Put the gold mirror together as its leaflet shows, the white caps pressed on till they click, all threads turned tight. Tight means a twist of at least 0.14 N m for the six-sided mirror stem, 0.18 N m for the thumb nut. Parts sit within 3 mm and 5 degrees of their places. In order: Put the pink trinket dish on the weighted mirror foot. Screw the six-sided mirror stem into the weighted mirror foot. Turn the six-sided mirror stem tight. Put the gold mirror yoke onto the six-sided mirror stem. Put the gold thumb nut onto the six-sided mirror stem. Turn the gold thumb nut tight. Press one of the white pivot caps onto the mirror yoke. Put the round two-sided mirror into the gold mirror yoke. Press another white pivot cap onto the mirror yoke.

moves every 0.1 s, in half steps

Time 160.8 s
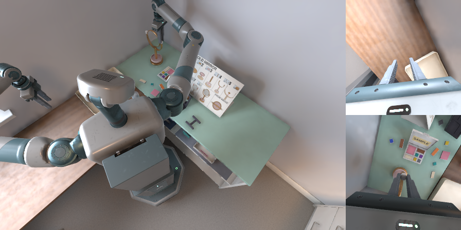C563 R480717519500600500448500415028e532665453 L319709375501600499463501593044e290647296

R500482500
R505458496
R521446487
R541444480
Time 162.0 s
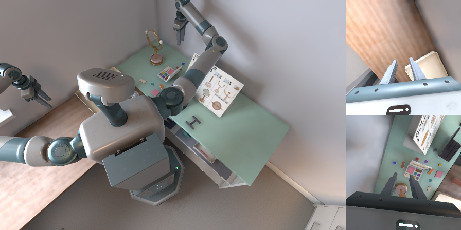C563 R519707505500600500448500414044e565662436 L319709376501600499463501593044e290646296

R611498457
R580498467
R546498480
hold
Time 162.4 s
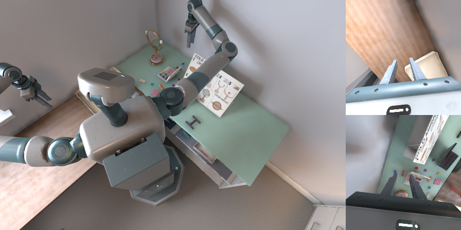C563 R534707499500600500448500414044e575662428 L319709376501600499463501593044e290646296

hold
hold
hold
hold
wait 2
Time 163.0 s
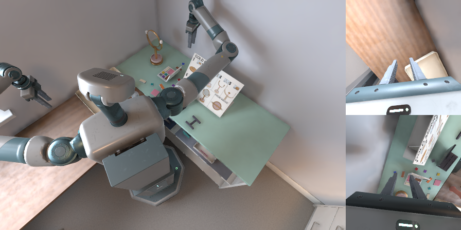C563 R535707498500600499448499414044e576662427 L319709376501600499463501593044e290646296

R497496498
hold
hold
hold
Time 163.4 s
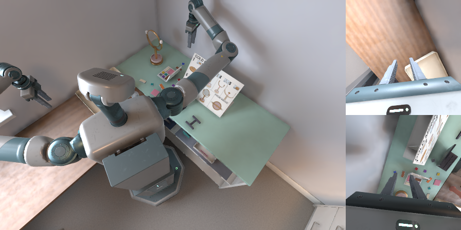C563 R535707499500600499448499414044e576662428 L319709376501600499463501593044e290646296

hold
hold
hold
hold
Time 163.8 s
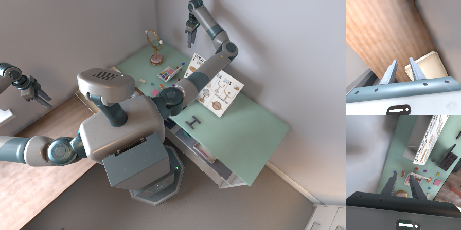C563 R535707499500600499448499414044e576662428 L319709376501600499463501593044e290646296

hold
hold
hold
hold
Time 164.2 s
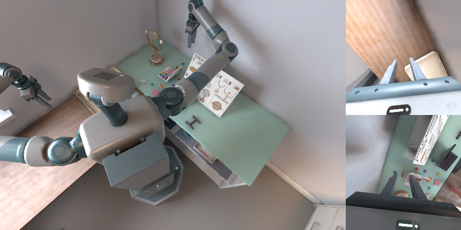C563 R535707499500600499448499414044e576662428 L319709376501600499463501593044e290646296

done
